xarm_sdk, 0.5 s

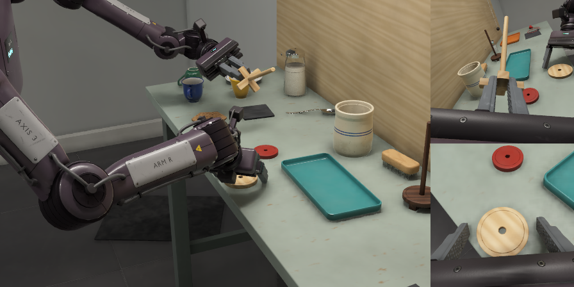R 559 69 16, 32 62 -71, 89 -46 0, 97. L 612 319 161, 45 -89 -13, -83 -36 -43, 15. Camera 345 -1174 695, 12 90 -43, 99 -15 -4
right.set_servo_cartesian([558.7, 69.5, 16.3, -179.9, -44.6, 62.5])
right.set_gripper_position(750)
left.set_servo_cartesian([611.8, 318.6, 161.2, -106.5, -63.4, -138.5])
left.set_gripper_position(113)

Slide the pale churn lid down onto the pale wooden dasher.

right.set_servo_cartesian([558.7, 69.4, 16.5, -179.5, -44.9, 62.3])
right.set_gripper_position(494)
left.set_servo_cartesian([611.8, 318.3, 161.2, -106.5, -63.4, -138.5])
left.set_gripper_position(0)
